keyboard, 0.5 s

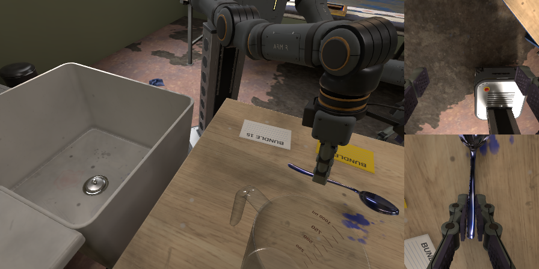R 243 328 260, 17 98 -13, -60 0 -80, 9. L 604 478 492, 0 100 0, -93 0 -36, 106. Camera 717, 3 68 73, 100 -5 0

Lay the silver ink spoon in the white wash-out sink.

R> a100 r14 w19 k5 l6 x9
